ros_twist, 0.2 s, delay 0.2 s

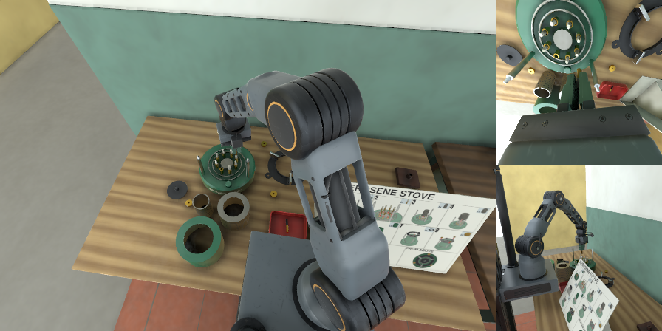R 445 291 208, -1 -1 -100, 42 -91 1, 6. Base. Head 9 58. Camera 8 178 820, 52 8 -85, 16 -99 0

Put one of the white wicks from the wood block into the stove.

twist: {linear: {x: -0.031, y: 0.070, z: -0.132}, angular: {x: 0.00, y: 0.00, z: 0.00}}
gripper: {position: 0.000}
cmd_vel: {linear: {x: 0.000, y: 0.000}, angular: {z: 0.00}}
head: {pan: 0.00, tilt: 0.00}
